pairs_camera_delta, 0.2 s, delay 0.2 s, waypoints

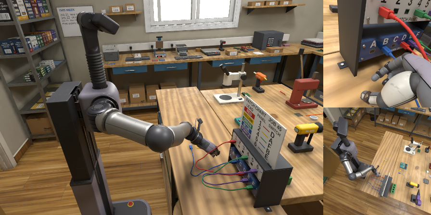R 263 219 976, 49 54 69, 61 35 -71, 13, tips 13 21 104, 13 57 105, 5 37 62, -9 34 55. Base. Camera 737, -4 -88 -47

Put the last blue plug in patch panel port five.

position x=-60 y=-18 z=+59 rotation rx=-1.3 ry=-27.9 rz=-15.0 grip=+1 thumb thumb_x=+0 thumb_y=+0 thumb_z=+1 index index_x=+0 index_y=+0 index_z=+0 middle middle_x=+0 middle_y=+0 middle_z=+0 ring ring_x=+0 ring_y=+0 ring_z=+0
